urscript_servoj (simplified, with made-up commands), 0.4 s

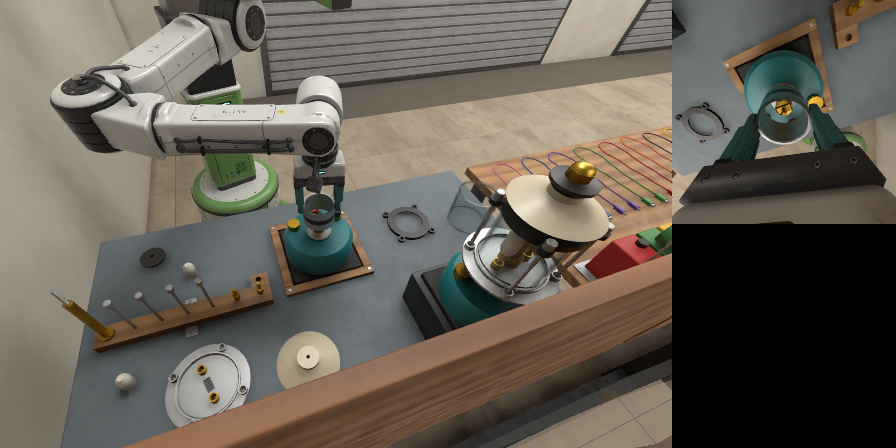R joints 60 84 -91 118 -96 92 84, 699 -8 165, -1 0 -100, -43 -90 0, 68. Torso joints 441. Base. Camera 1107 -257 637, -54 39 -75, 55 83 4
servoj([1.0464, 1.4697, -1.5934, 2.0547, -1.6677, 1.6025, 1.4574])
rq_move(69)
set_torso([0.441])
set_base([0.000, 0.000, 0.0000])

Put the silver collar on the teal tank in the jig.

servoj([1.0482, 1.4528, -1.6180, 2.0510, -1.6955, 1.5865, 1.4539])
rq_move(84)
set_base([0.000, 0.000, 0.0002])
